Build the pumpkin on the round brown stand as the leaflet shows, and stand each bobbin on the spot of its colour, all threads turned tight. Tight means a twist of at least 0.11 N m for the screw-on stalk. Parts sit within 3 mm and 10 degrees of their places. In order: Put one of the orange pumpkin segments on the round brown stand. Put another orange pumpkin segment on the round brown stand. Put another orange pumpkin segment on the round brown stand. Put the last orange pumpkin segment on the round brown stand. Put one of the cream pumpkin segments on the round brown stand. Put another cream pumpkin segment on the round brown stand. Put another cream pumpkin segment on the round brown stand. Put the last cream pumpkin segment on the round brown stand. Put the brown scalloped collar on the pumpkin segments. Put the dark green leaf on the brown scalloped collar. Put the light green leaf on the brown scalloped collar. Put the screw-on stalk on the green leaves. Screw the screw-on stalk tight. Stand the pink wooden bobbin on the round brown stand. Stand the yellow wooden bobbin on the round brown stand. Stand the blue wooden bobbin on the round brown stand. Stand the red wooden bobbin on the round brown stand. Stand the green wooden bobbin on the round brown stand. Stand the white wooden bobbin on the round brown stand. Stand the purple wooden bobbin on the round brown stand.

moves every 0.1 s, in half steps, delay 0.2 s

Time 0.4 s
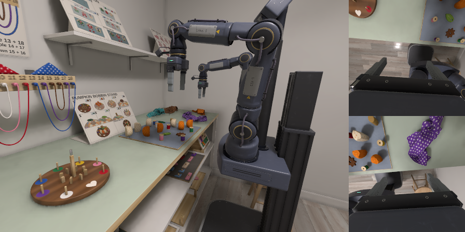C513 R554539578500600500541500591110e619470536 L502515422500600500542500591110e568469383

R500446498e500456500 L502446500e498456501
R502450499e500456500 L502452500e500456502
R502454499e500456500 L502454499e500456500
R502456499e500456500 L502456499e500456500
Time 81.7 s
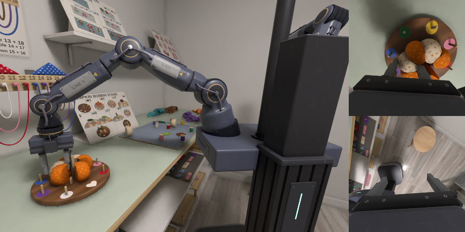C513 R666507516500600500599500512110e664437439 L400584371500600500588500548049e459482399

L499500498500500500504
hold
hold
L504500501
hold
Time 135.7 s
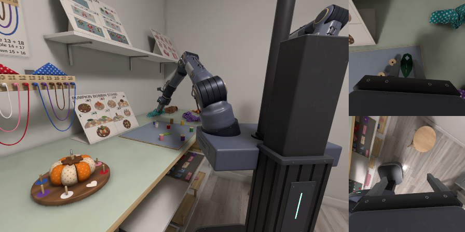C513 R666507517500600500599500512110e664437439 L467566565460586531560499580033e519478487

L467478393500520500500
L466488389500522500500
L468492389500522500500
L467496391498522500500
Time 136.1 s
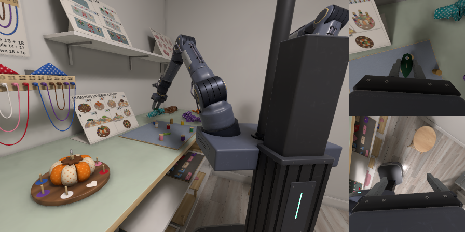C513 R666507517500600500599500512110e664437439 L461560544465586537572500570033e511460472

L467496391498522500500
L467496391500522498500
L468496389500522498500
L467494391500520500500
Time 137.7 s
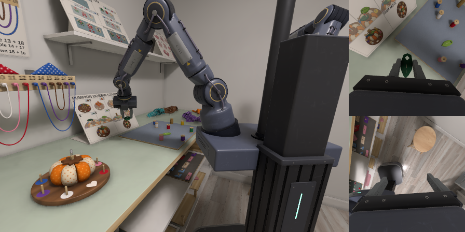C513 R666507516500600500599500512110e664437439 L435556457493586550599499515033e485449401

L470496390500522502500e490516475
L470496390500522500500e485518486
L468496387498522500500e480522483
L470496390498522500500e474528481
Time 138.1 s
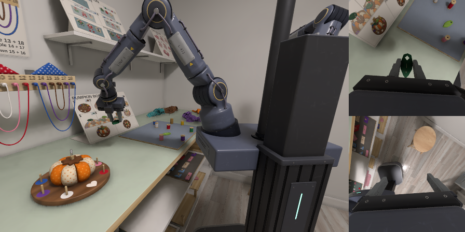C513 R666507516500600500599500512110e664437439 L428555434500586550600500500033e484451394

L470496388500522500500e473534477
L470496390500522500500
L469496391500522500500
L470498390500522500500
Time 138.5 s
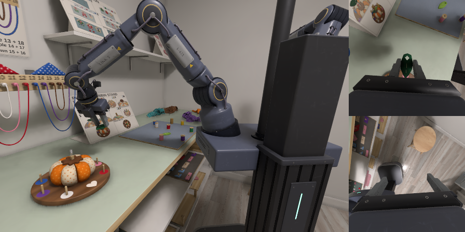C513 R666507516500600500599500512110e664437439 L421555411508586550599500484033e480456390

L470502388500522500500
L469508391500520500500
L470514396500520500500
L477524416500516502500
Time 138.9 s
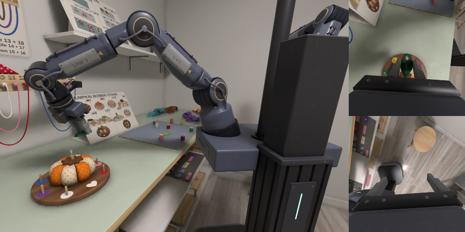C513 R666507516500600500599500512110e664437439 L415555389516586548595500468033e473468382

L484532440500512502500
L491526469
hold
hold
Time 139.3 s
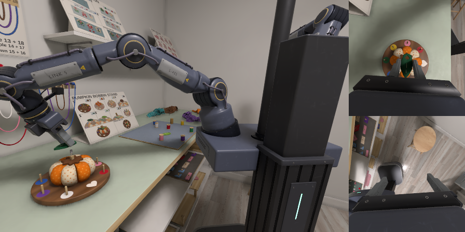C513 R666507516500600500599500512110e664437439 L410560373521586546591500459033e467484374

hold
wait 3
L501498502
hold
hold
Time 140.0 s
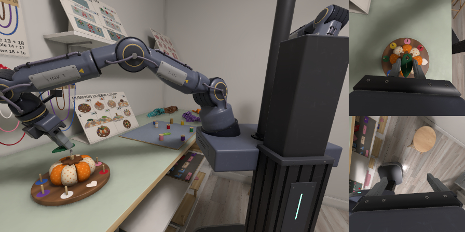C513 R666507516500600500599500512110e664437439 L410561373521586546591500459033e467486374

hold
L500512500
L500524500
L502532500
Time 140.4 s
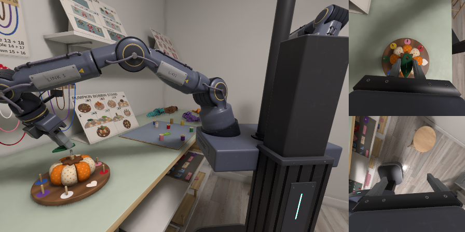C513 R666507516500600500599500512110e664437439 L410561373521586546591500459033e467486374

L502530499
L502528499
L502528500
L502526500
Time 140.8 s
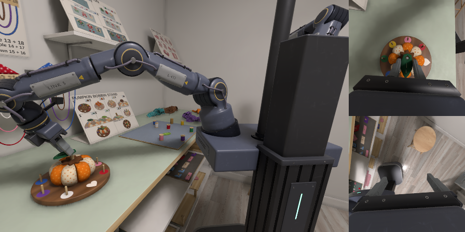C513 R666507516500600500599500512110e664437439 L410567373521586546591500459033e466489374

L502524500
L502516500
hold
hold
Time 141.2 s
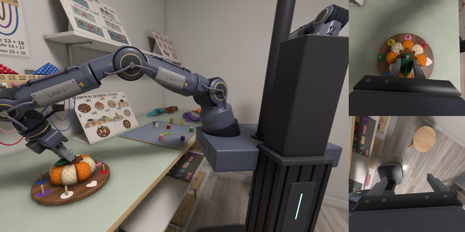C513 R666507516500600500599500512110e664437439 L410573373521586546591500459033e465492373

L502500500498500500514
hold
L502500500500500500500
hold
hold
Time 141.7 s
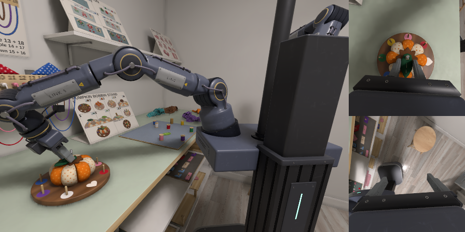C513 R666507516500600500599500512110e664437439 L410573373521587545591500459033e465492373

hold
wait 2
L500466500500500500504
L503436505
L518424529497502503500
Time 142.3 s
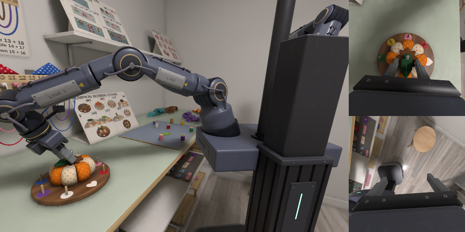C513 R666507516500600500599500512110e664437439 L410573373521587546591500459047e465493373

L540438557497506505500
L552464581494510507500
L558490592494512509500
L558508599494512509500
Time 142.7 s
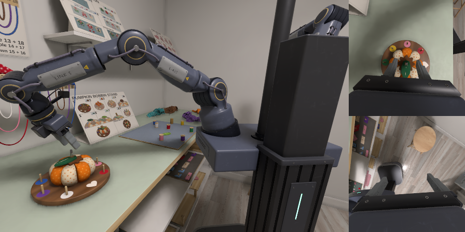C513 R666507516500600500599500512110e664437439 L413561379520588544590501457051e469478377

L559514597494512509500
L559518595492510506500
L560520593492510506500
L559520595492512508500
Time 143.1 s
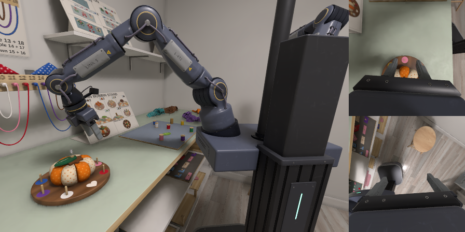C513 R666507516500600500599500512110e664437439 L424561398518591538586504450051e476462386

L559520595492512508500
L557518594492512508500
L559518595492512506500
L559518595492512506500
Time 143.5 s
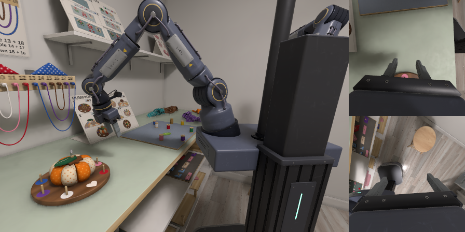C513 R666507516500600500599500512110e664437439 L436566417515594531582506443051e481454395

L559520595492510508500
L557520594492510508500
L557518594492510506500
L559518595492510506500
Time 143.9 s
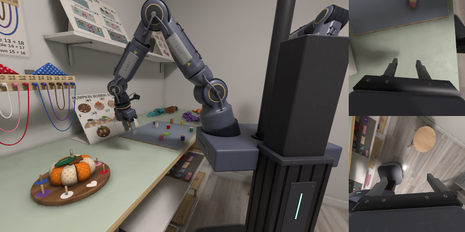C513 R666507516500600500599500512110e664437439 L448570437513596524577506436051e483450403

L558518592492510508500
L556518592490510508500
L557520594490512506500
L559520595490510506500
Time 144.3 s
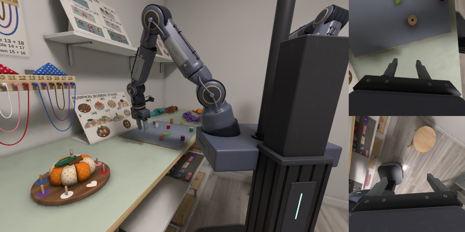C513 R666507516500600500599500512110e664437439 L460574457509598518572506430051e481451414

L557518594490510506500
L559518597490510508500
L558518592490510506500
L556518590490510506500
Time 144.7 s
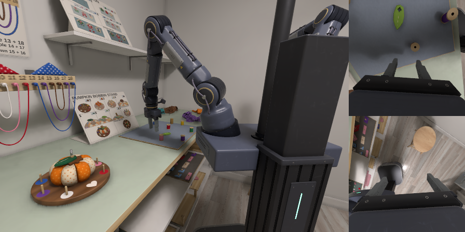C513 R666507517500600500599500512110e664437439 L471578476506599510566504425051e481454431

L553516587492510506500
L544514573493508504500
L534510554495506503500
L520504530497502503500
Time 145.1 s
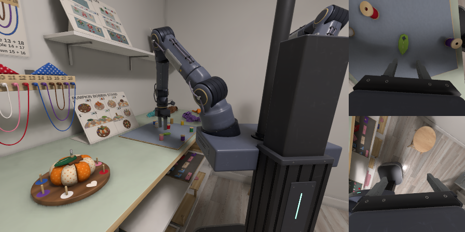C513 R666507517500600500599500512110e664437439 L483582495502600503560501420051e485459450

hold
L500498498500500500500
hold
hold
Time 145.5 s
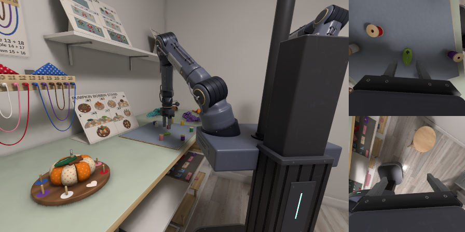C513 R666507517500600500599500512110e664437439 L487584503500600500558500419051e488462457

hold
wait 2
L501500496
hold
hold
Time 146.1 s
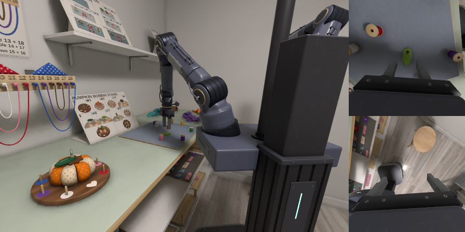C513 R666507516500600500599500512110e664437439 L487584503500600500558500419051e487462457

hold
L499522498
L499546498
L501554496
L500544498
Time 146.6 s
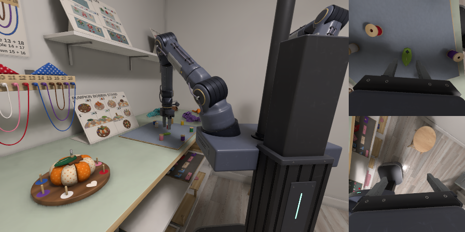C513 R666507516500600500599500512110e664437439 L487585502500600500558500418051e487463457

L500526498
hold
hold
hold
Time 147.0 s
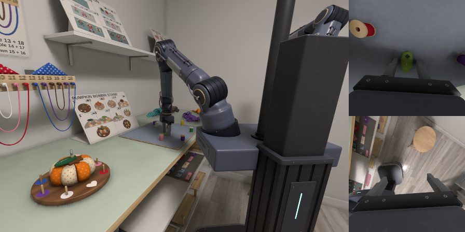C513 R666507517500600500599500512110e664437439 L487595502500600499558499419051e486469463

L500498498500500500460
L500498498500500500460
L500498498500500500460
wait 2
L500498498502500500461
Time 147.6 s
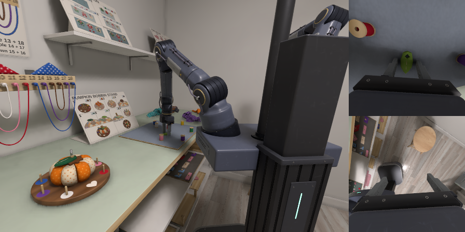C513 R666507516500600500599500512110e664437439 L487595502500600499558499419046e486469463

hold
hold
L499486496500496500500
L493464488500492500500
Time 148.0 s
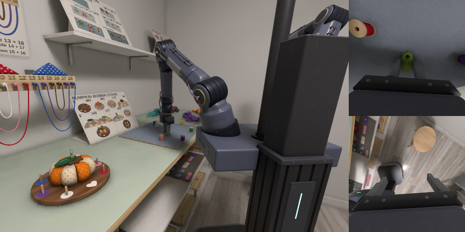C513 R666507516500600500599500512110e664437439 L487595502500600500558500419032e486468462

L487450476500482500500
L481454467500470500500
L479462462500462500500
L477468461500460500500
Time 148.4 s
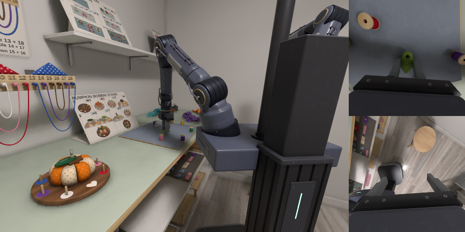C513 R666507516500600500599500512110e664437439 L485588499500600500565500424032e487464458

L476474457498460500500
L474476454498460500500
L474480454500460500500
L472480454500460500500
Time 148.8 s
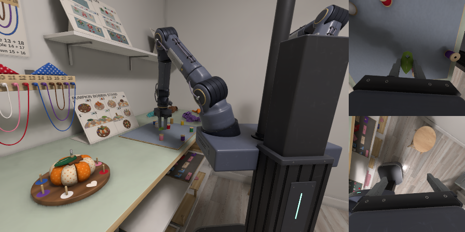C513 R666507517500600500599500512110e664437439 L480582491500600500584500445032e488457451

L473482452500458500500
L471484452500458500500
L473486452500460500500
L473486452500460500500
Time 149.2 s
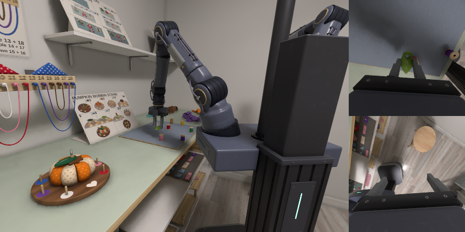C513 R666507516500600500599500512110e664437439 L475578482500600500596500472032e488453444

L473488452500460500500
L473488452500460500500
L471488452500460500500
L473488452500458500500
